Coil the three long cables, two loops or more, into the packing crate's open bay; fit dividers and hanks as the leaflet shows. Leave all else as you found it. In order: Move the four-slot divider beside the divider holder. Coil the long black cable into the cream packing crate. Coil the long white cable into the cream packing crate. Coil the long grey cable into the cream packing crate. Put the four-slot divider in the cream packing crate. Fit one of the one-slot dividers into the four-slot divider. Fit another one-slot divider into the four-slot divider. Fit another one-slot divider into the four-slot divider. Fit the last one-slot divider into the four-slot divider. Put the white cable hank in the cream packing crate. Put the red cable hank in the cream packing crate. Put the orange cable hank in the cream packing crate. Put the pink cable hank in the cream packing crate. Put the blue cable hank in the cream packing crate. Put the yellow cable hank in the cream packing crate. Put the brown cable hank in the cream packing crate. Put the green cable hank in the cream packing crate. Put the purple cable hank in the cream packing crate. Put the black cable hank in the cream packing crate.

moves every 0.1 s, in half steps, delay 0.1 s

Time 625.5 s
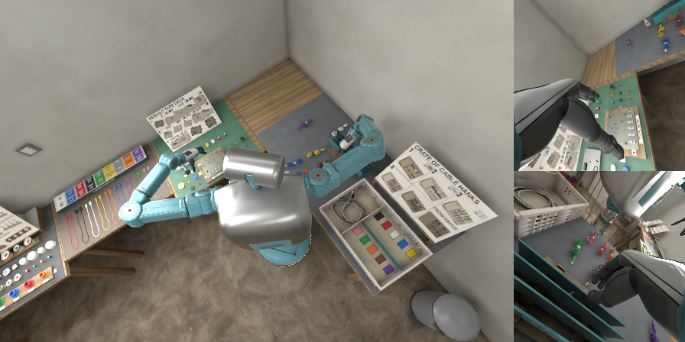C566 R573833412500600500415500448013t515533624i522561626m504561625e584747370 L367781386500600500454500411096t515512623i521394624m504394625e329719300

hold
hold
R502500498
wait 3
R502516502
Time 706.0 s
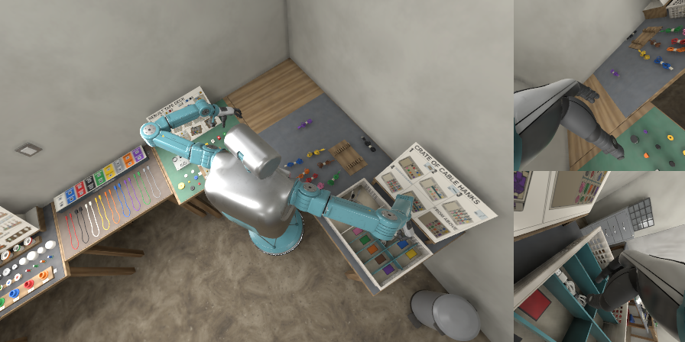C566 R620832288466591479553500415016t515525624i515569626m506543571e578740286 L412781448500600500413500451096t515512623i521394624m504394625e332719396

R454462554522450522500m500500502
R443484564526440526500m500500502
R441494565528438526500
R439498567530438528500
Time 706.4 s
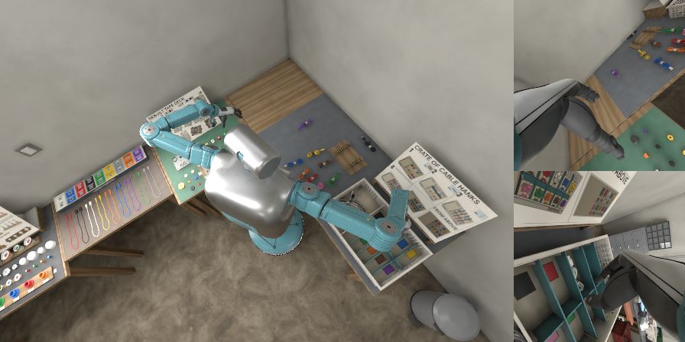C566 R611822298461590479575518436017t515524624i515569626m507543573e573733275 L412781448500600500413500451096t515512623i521394624m504394625e332719396

R439500567530438528500
R437500567528438528500
R437502567528438528500
R437502567530440528500
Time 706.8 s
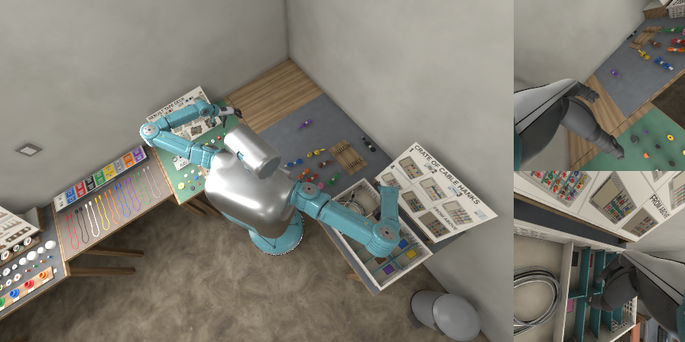C566 R599821310454586478588541475017t515524624i515569626m507543574e570730271 L412781448500600500413500451096t515512623i521394624m504394625e332719396

R437504565530440528500
R437504565530438528500e504514506
R435506567530438526500
R427504576531438518500
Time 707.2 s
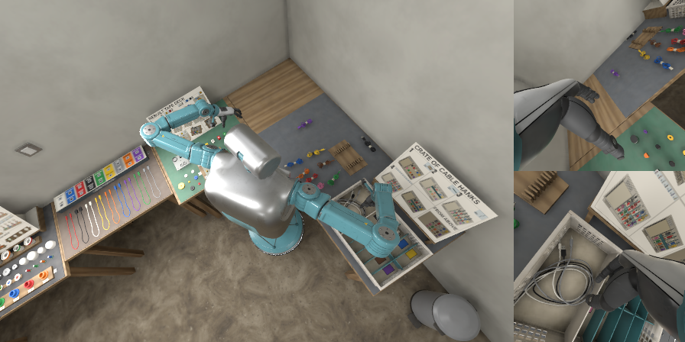C566 R584821325448581472575559530017t515524624i515569626m507543574e570731271 L412781448500600500413500451096t515512623i521394624m504394625e332719396

R416506580531438512500
R412506585533440508500
R410508585534440505500
R410508583536440503500
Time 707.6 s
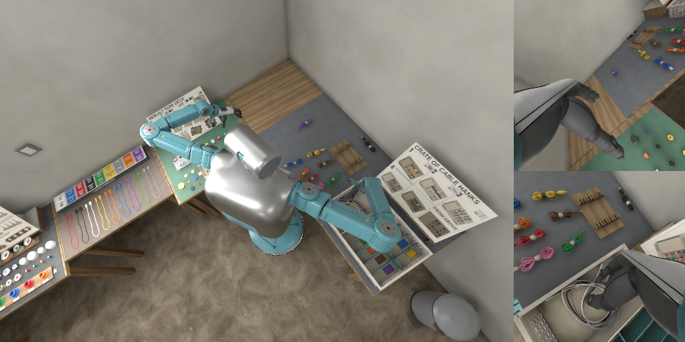C566 R567823342454583467545553571017t515524624i515569626m507543574e574734276 L412781448500600500413500451096t515512623i521394624m504394625e332719396

R410510581534440503500
R410510581534440505500
R412510581534442505500
R414510579534442505500e520538581
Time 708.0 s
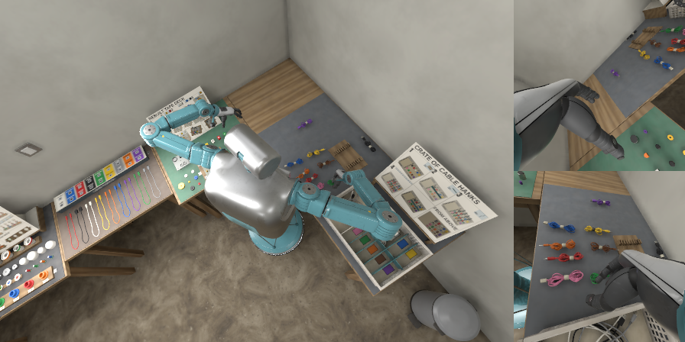C566 R548825359466589471505533594017t515524624i515569626m507543574e579741288 L412781448500600500413500451096t515512623i521394624m504394625e332719396

R413512577534442503500e517536589
R415518574534442503500
R423526568530448504500
R447540544520466503500
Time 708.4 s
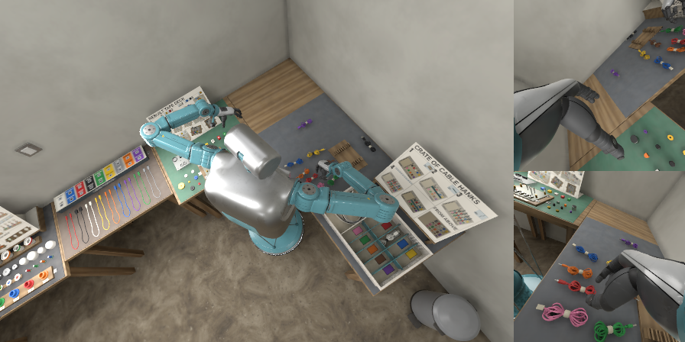C566 R530828376474595481463508593017t515524624i515569626m507543574e583749307 L412781448500600500413500451096t515512623i521394624m504394625e332719396

R474548522
R492534505502498500500
R500512500
hold
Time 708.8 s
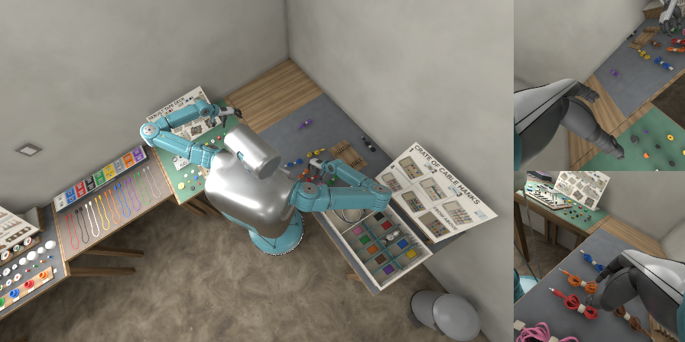C566 R522836383475596485449500586017t515524624i515569626m507543574e582756317 L412781448500600500413500451096t515512623i521394624m504394625e332719396

R500500500
R500504498
R505524492
R509546485
R511560485500502500500
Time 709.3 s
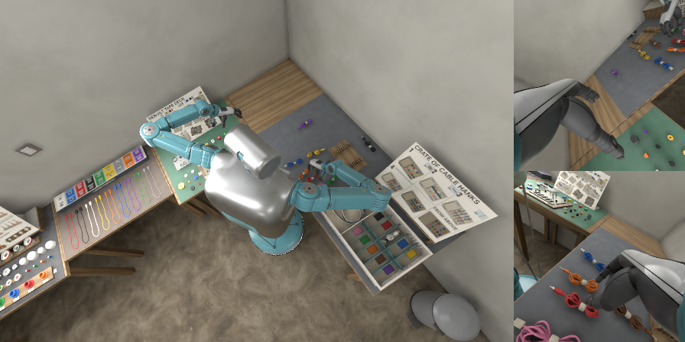C566 R523838382476596486449500586017t515524624i515569626m507543574e581757317 L412781448500600500413500451096t515512623i521394624m504394625e332719396

R509564487
R505556492
R502542498
R500524500
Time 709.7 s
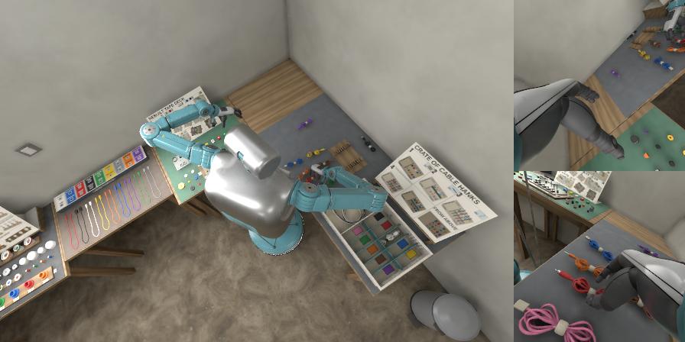C566 R524851379475596486450500587017t515524624i515569626m507543574e580762318 L412781448500600500413500451096t515512623i521394624m504394625e332719396

hold
hold
hold
Rt500505500i500494500
hold
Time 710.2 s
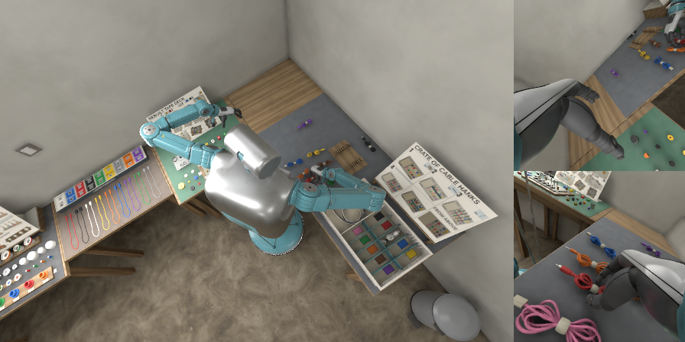C566 R524854379476596486450500587017t515524624i515569626m507543574e579764318 L412781448500600500413500451096t515512623i521394624m504394625e332719396

Ri500493500
Rt500504500i501493500
Rt500504500i501493500
Ri501493499
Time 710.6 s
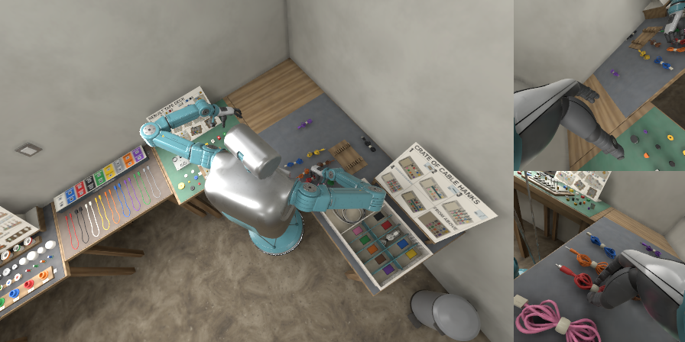C566 R524854379476596486450500587008t515530624i515562626m507543574e579763318 L412781448500600500413500451096t515512623i521394624m504394625e332719396

Rt500504500i501493499
Rt500501500i500497499
Rt500506498i501494498m500500499
Rt500510497i501490496m500500497
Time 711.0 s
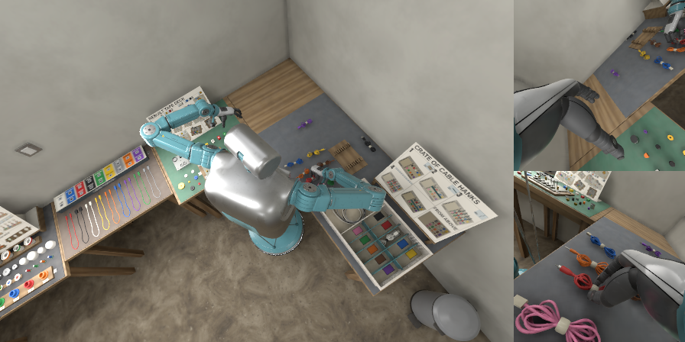C566 R524854379476596486450500587004t515531625i516557626m507543574e579763318 L412781448500600500413500451096t515512623i521394624m504394625e332719396

Ri502489496
Rt501511497m500500497
Rm500500497
Rm500500497
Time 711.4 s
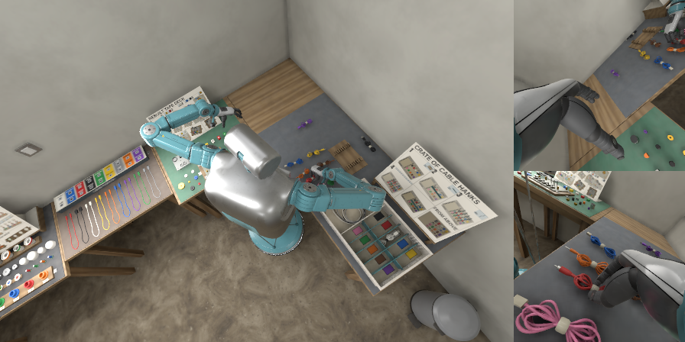C566 R524854379476596486450500587002t515532624i516556625m507544571e579763318 L412781448500600500413500451096t515512623i521394624m504394625e332719396

Rm500500497
R500484500
R500458500m500500497e509474491
R502428500e515458481
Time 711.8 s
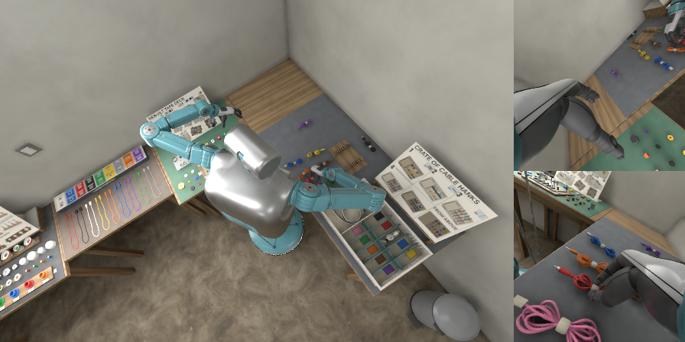C566 R524853379476596486450500587002t515533624i517556625m507544568e579763318 L412781448500600500413500451096t515512623i521394624m504394625e332719396

R504406498m500500497e516450467
R515402487496510500500e512450449
R536412469488526501500e509442429
R555434454480542501500m500501498
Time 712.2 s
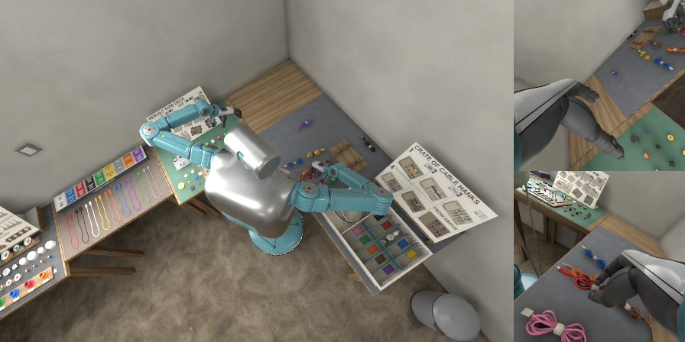C566 R526835378475596486452501588002t515533624i517556625m507544565e582753311 L412781448500600500413500451096t515512623i521394624m504394625e333719396

R566458443474556502500
R574476436472564500500
R575484434470566500500
R577488434468566500500
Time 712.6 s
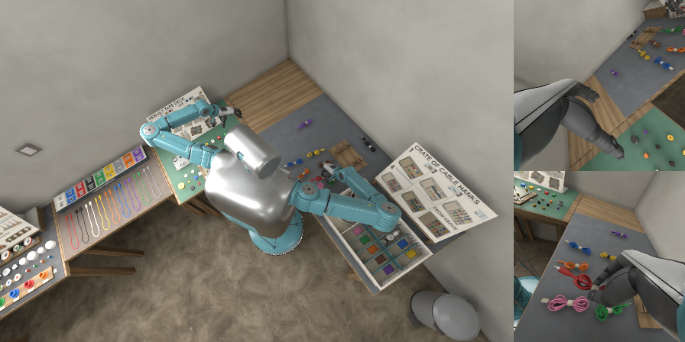C566 R539824367469593481489516598003t515533624i517556625m507545563e581742292 L412781448500600500413500451096t515512623i521394624m504394625e332719396

R577488434468566500500
R577488434470566500500
R577488432470566498500
R577490432470566498500
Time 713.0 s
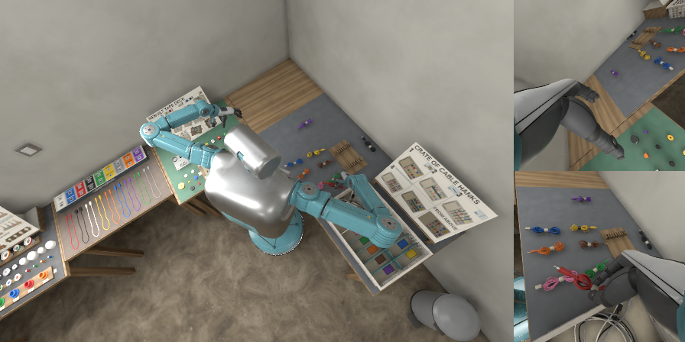C566 R555821352458588479535538586003t515533624i517556625m507545563e575735278 L412781448500600500413500451096t515512623i521394624m504394625e332719396

R575492432470568500500e475486464
R573492432470568498500
R571492433471566494500
R567494433471564486500t502511497i501490497
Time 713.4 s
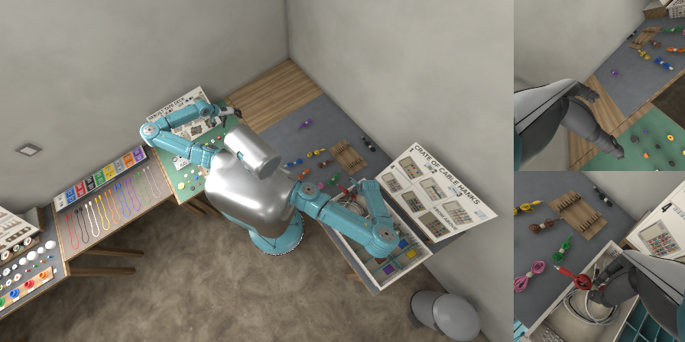C566 R569819340449584482567551554003t515533624i517556625m507545563e570731270 L412781448500600500413500451096t515512623i521394624m504394625e332719396

R564494437472562480500
R560496441472562476500
R558498442472564476500
R558500440472564476500
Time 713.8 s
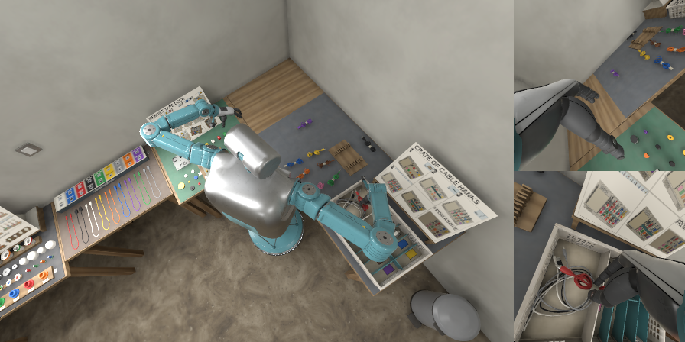C566 R585818325453588490588547500003t516533624i516556626m507545563e567729267 L412781448500600500413500451096t515512623i521394624m504394625e332719396

R558500442472562476500e511514513
R556502442472562476500
R556502442472562476500
R556508442472562476500
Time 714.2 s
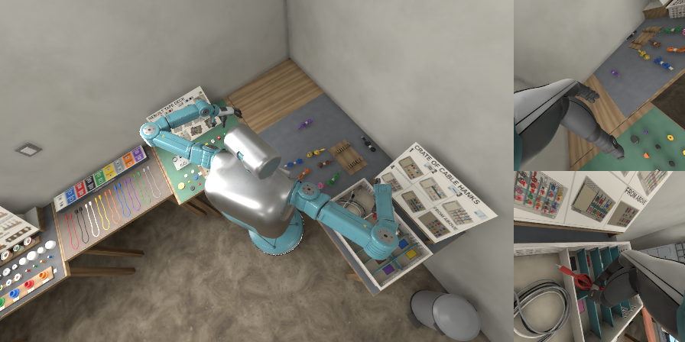C566 R598818312465593492583527450003t516533624i516556626m507545563e569730269 L412781448500600500413500451096t515512623i521394624m504394625e332719396

R552518446472562476500
R541540459476550480500
R524568476487526489500
R511582489496508496500
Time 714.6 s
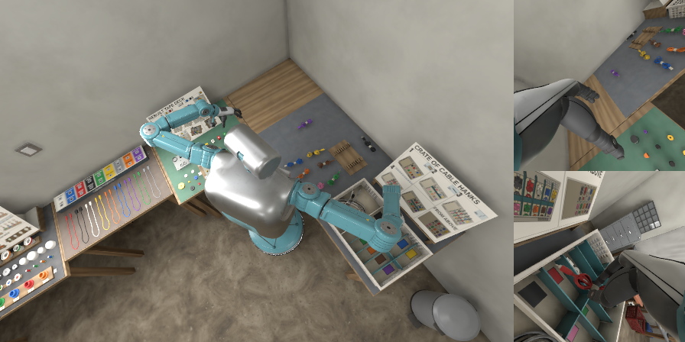C566 R609822301476596487555503417003t516533624i516556626m507545563e574734277 L412781448500600500413500451096t515512623i521394624m504394625e332719396

R504582496
R500570500
R498554502
R498532500
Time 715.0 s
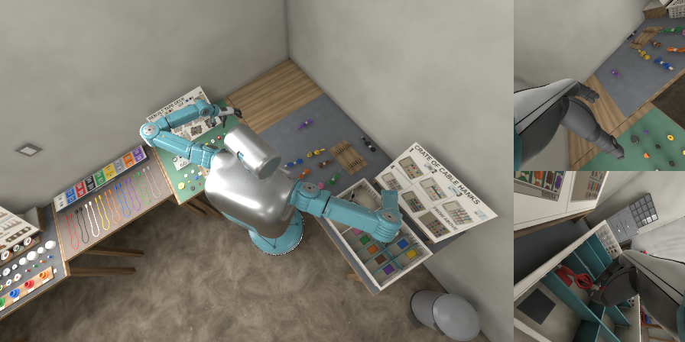C566 R611839299477596486552500415003t516533624i516556626m507545563e578741286 L412781448500600500413500451096t515512623i521394624m504394625e332719396

R500514500
hold
hold
hold
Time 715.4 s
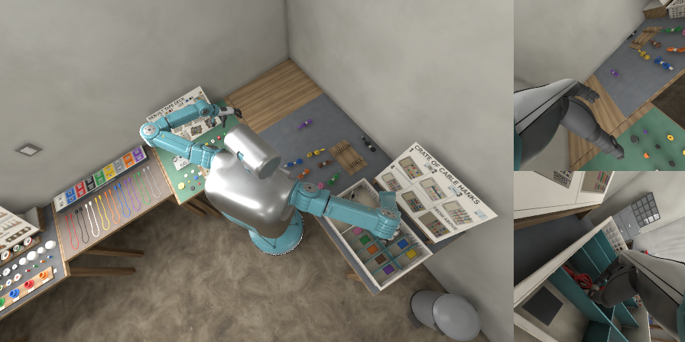C566 R611844299477596486552500415003t516533624i516556626m507545563e579743288 L412781448500600500413500451096t515512623i521394624m504394625e332719396

Rt501505498i501494498
R500500500t500501500i500499500
Rt500499500i500501500
Rt500499500i500502500
Rt500498500i500502500
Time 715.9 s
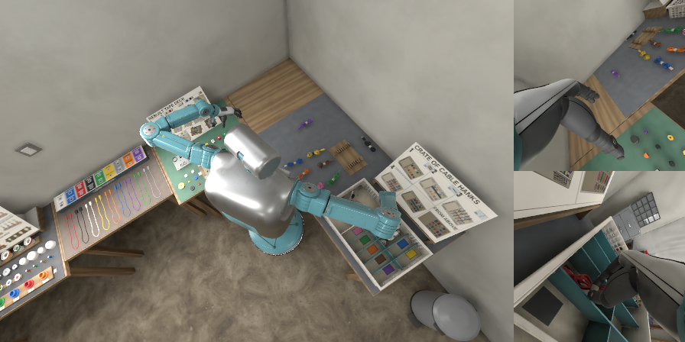C566 R611844299477596486552500415005t516532624i516558626m507545563e579743288 L412781448500600500413500451096t515512623i521394624m504394625e332719396

Rt500497500i499503500
R502494502t500491500i499511499m500499504
R506484504t499488500
R513466509t500488500m500499508
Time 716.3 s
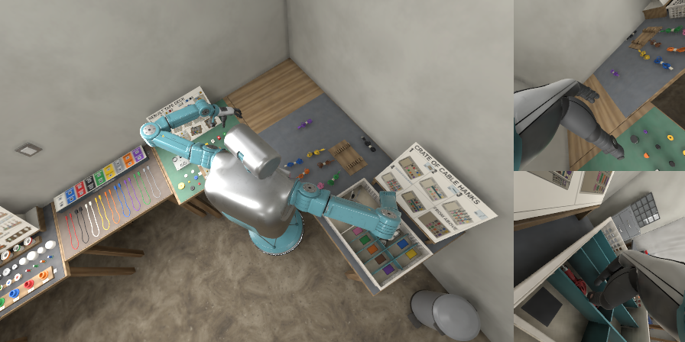C566 R611843299477596486552500415011t515528624i515564626m507544565e579743288 L412781448500600500413500451096t515512623i521394624m504394625e332719396

R515448513t500489500
R505424516500498502500t500494500
R491412517502492504500t500503500m500500502
R470432530511470511500t500507500m499500502
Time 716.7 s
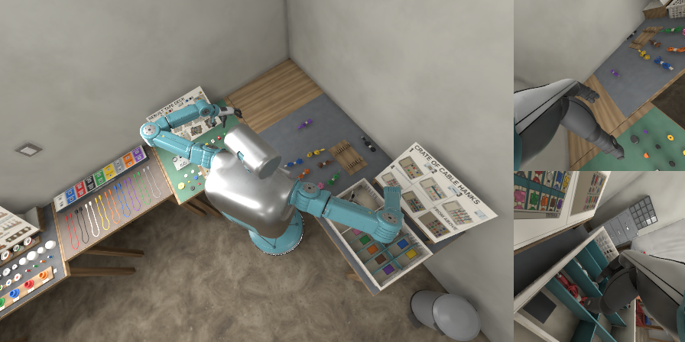C566 R613830302476596486554501416025t515517624i515570625m507543571e578739284 L412781448500600500413500451096t515512623i521394624m504394625e332719396

R451460548519448519500m499500502
R440482559524438522500i500499500m500500502e477486460
R436492561526436524500e480490469
R436498563526434526500e484490477
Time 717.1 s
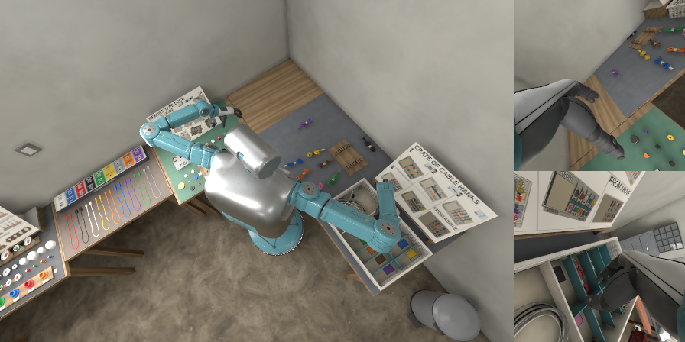C566 R602822312469594489579520442018t515524624i515570625m506543573e573733275 L412781448500600500413500451096t515512623i521394624m504394625e332719396

R434500561524434526500
R434500563526436524500
R434500563526436524500
R434502563526436524500
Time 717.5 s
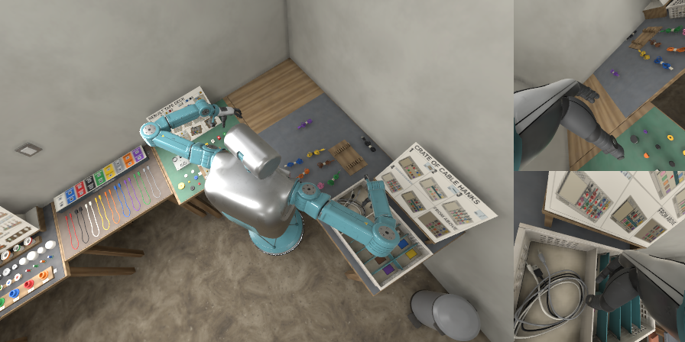C566 R588821325457590488590542490017t515524624i515569625m507543574e571731271 L412781448500600500413500451096t515512623i521394624m504394625e332719396

R434504563524436526500
R434504563524436526500
R432506563526436524500
R423506570527436516500
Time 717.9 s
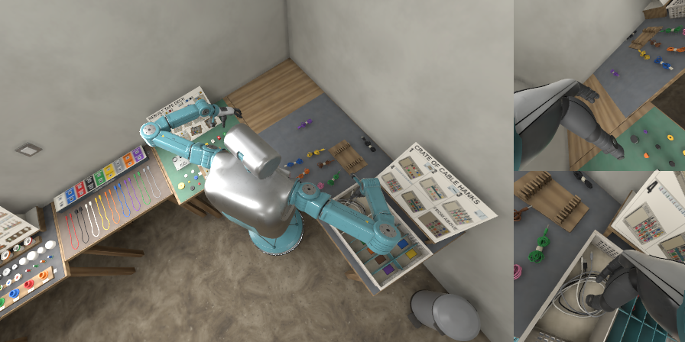C566 R575822337450584481577554533017t515524624i515569625m507543574e572732273 L412781448500600500413500451096t515512623i521394624m504394625e333719396

R413506577529436510500
R410506581530438504500
R406508581530438502500
R406508579530438502500
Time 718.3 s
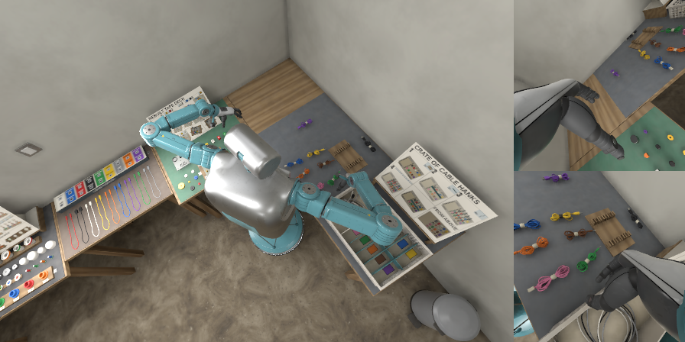C566 R557823352454585475547548574017t515524624i515569625m507543574e577737282 L412781448500600500413500451096t515512623i521394624m504394625e332719396

R406510579530440502500
R405510577530440502500e522538581
R405510577530440502500e517538591
R409510577530440502500e509540598
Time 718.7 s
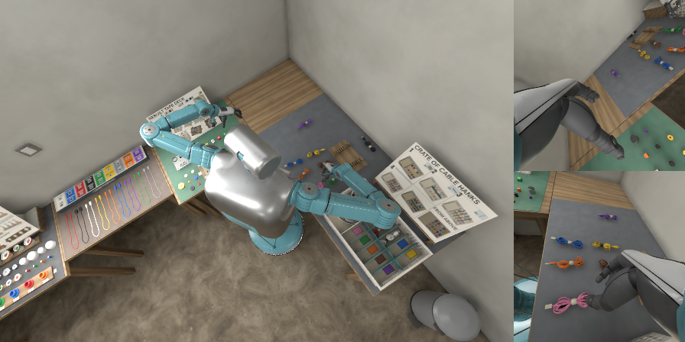C566 R535825371466591476501526596017t515524624i515569625m507543574e582745298 L412781448500600500413500451096t515512623i521394624m504394625e332719396

R409514575530440502500e501542600
R411518573530442502500e491542601
R419524566528446502500e483536599
R445540542518466503500
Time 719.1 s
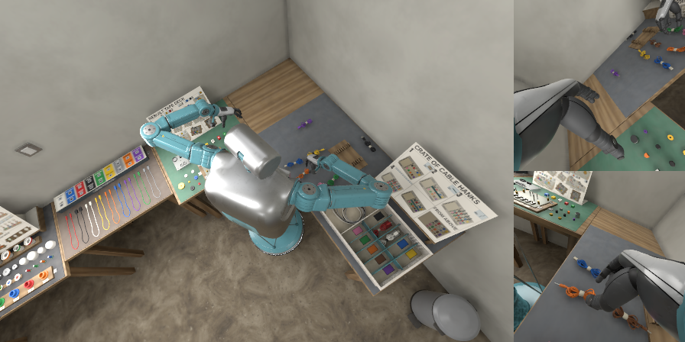C566 R516829387474595483459505591017t515524624i515569625m507543574e582754319 L412781448500600500413500451096t515512623i521394624m504394625e332719396

R473550520508486501500
R490534505
R498512500
hold
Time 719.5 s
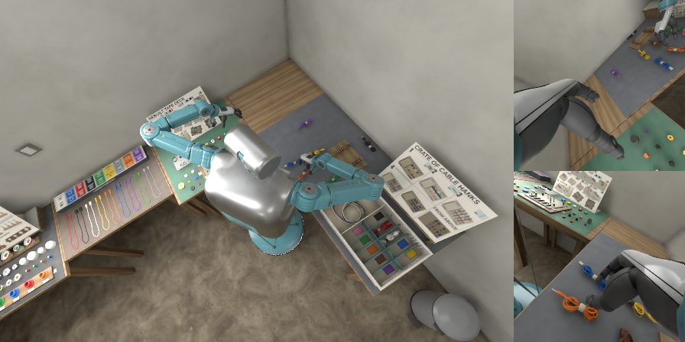C566 R510837391475596485448500586017t515524624i515569625m507543574e579760330 L412781448500600500413500451096t515512623i521394624m504394625e333719396

hold
hold
R505524492
R509550483
R511564481
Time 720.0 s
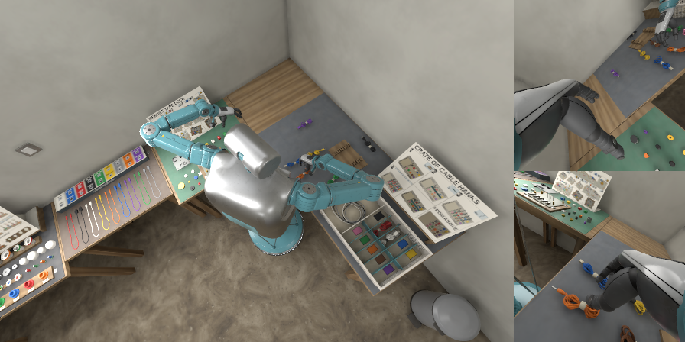C566 R510838391475596486449500586017t515524624i515569625m507543574e579761329 L412781448500600500413500451096t515512623i521394624m504394625e332719396

R509562487
R504554494
R502542498
R502522500
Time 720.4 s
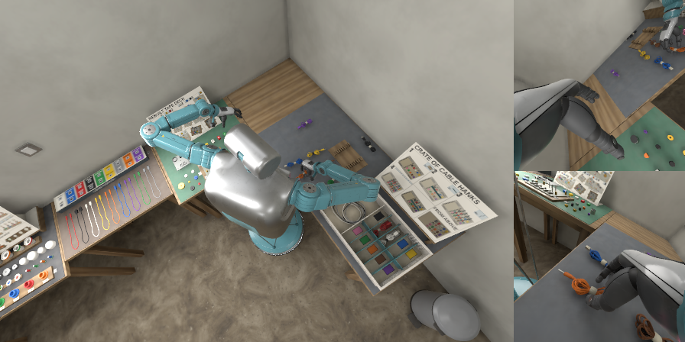C566 R512852388475596485449500586017t515524624i515569625m507543574e576766330 L412781448500600500413500451096t515512623i521394624m504394625e332719396

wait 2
R500500500
Rt500501500i500498500
Rt500503500i500496500
Rt500504500i500496500
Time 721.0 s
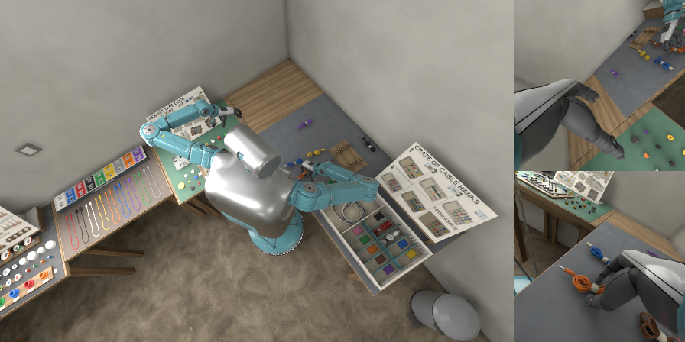C566 R512854388475596485449500586017t515524624i515569625m507543574e576767330 L412781448500600500413500451096t515512623i521394624m504394625e332719396

Ri500495500
Rt500503500i500495500
Rt499503500i500495500
Rt500503500i501495500
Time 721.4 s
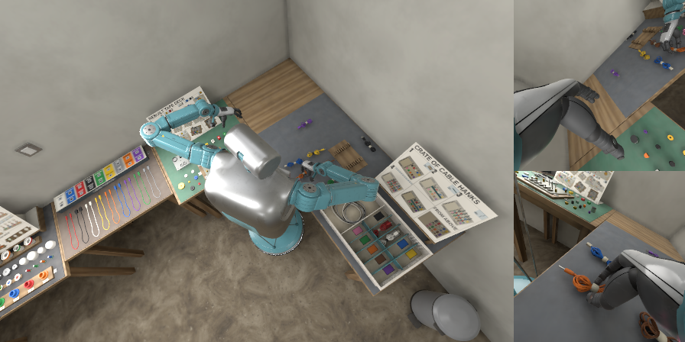C566 R512854388475596485449500586010t515528624i515563625m507543574e576767330 L412781448500600500413500451096t515512623i521394624m504394625e332719396

Rt500504500i501495500
Ri501495500
Rt500504500i500495500
Rt500501500i500498499
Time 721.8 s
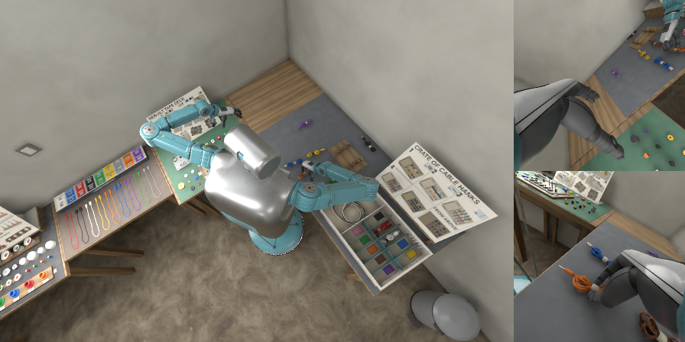C566 R512854388475596485449500586004t515532624i516558626m507543574e576767330 L412781448500600500413500451096t515512623i521394624m504394625e332719396

Rt500504499i500495498m500500499
Rt500507498i501493497m500500497
hold
Rt500508498i501492498m500500497
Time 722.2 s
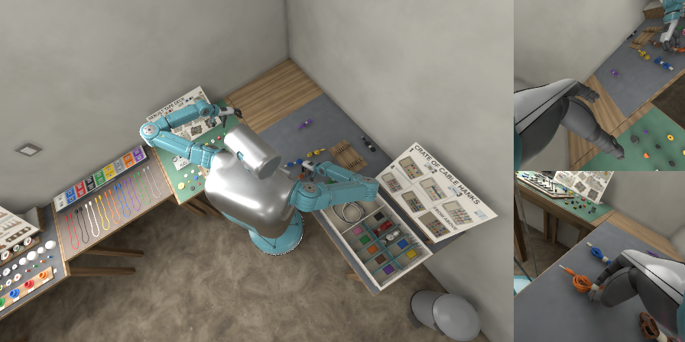C566 R512854388475596485449500586003t515532624i516557625m507543572e576767330 L412781448500600500413500451096t515512623i521394624m504394625e332719396

Rm500500497
Rt501508498m500500497
R500496500m500500497
R500472500i502492497m500500497
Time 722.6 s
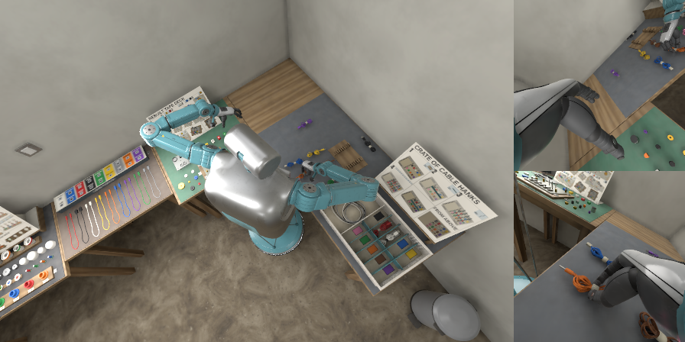C566 R512854388475596485449500586002t515533624i516556626m507543568e576767330 L412781448500600500413500451096t515512623i521394624m504394625e332719396

R500444500t501509498m500500497
R502416498t501509497m500500497
R507402491498502500500i501492497e524448472
R528406470492514501500t501510497i501490497m500501498e526438448
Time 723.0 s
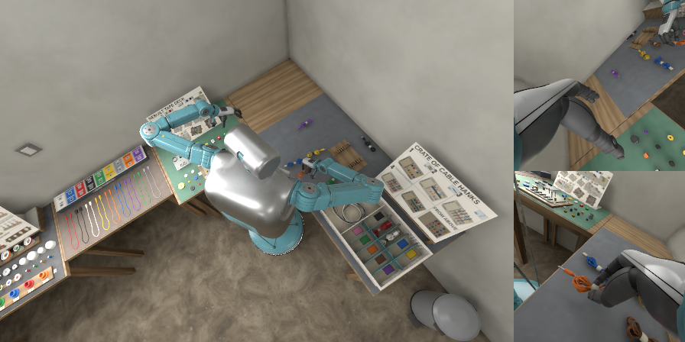C566 R513840388475596486449500586002t515533624i517556625m507544565e578762327 L412781448500600500413500451096t515512623i521394624m504394625e332719396

R548422446484526501500e522442418
R569450425476540502500e512448393
R582474410470550502500i501490496m500501499e499450382
R587488403468554500500
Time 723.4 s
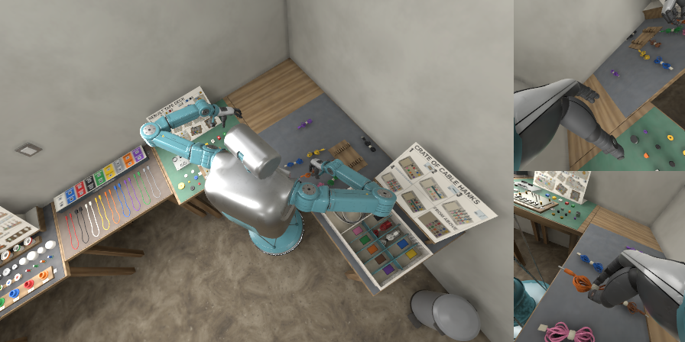C566 R524826375471594480470511595002t515533624i517556626m507544563e583750311 L412781448500600500413500451096t515512623i521394624m504394625e333719396

R587490403468556500500
R587492401468556500500
R585492400468554502500
R581492398468554502500
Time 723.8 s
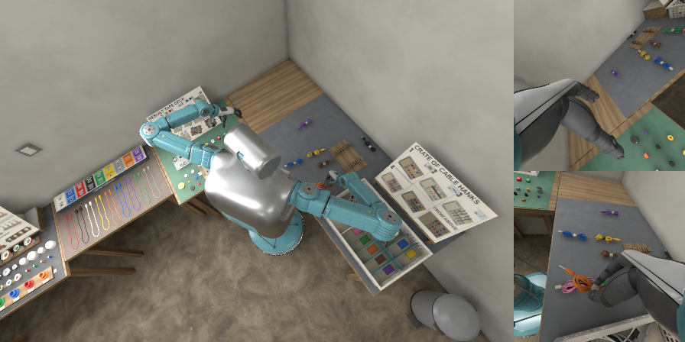C566 R542824354461588473510533594003t515533624i516556625m507545563e579739286 L412781448500600500413500451096t515512623i521394624m504394625e332719396

R581492398468554500500e452460423
R579492396468552500500e451468433
R575492396468552500500e452474441
R567492401470556496500e457470455
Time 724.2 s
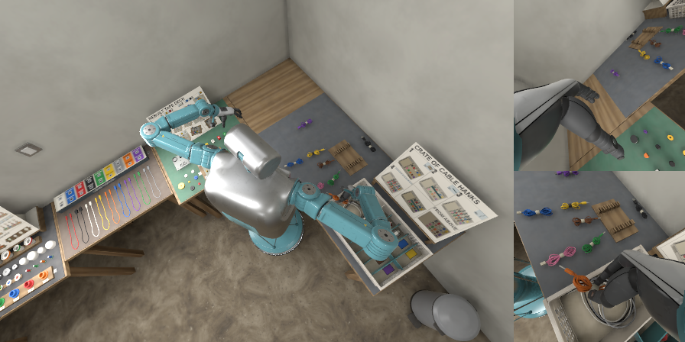C566 R559821332448581472543553573003t515533624i516556625m507545563e568731269 L412781448500600500413500451096t515512623i521394624m504394625e332719396

R557494408469558490500e461472465
R550494416469558482500
R543496425470558476500
R539496427470560474500
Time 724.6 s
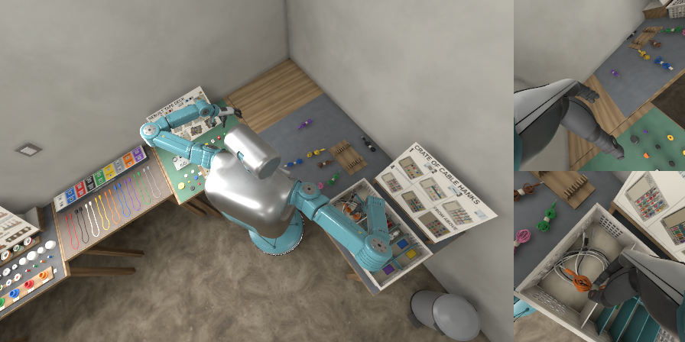C566 R571820313444580478572560535003t515533624i516556625m507545563e560724260 L412781448500600500413500451096t515512623i521394624m504394625e333719396

R537494427468562474500
R535494425468562474500e485492489
R533496425470560474500e489498493
R531498426470560474500e496500496
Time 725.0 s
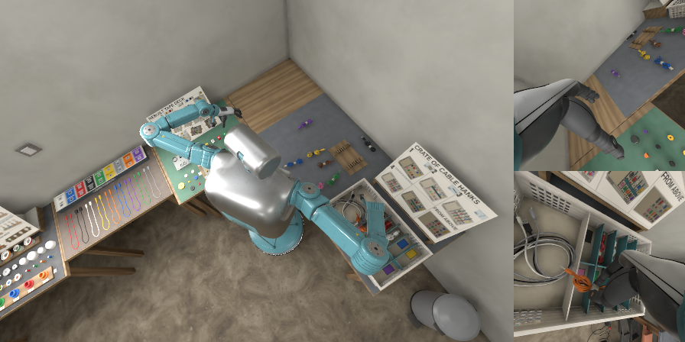C566 R578819299450585483587549492003t515533624i516556625m507545563e555721257 L412781448500600500413500451096t515512623i521394624m504394625e332719396

R526498424468562474500e504502502
R524498424468562474500e508504505
R522500422468560474500e513508509
R519508424468560474500
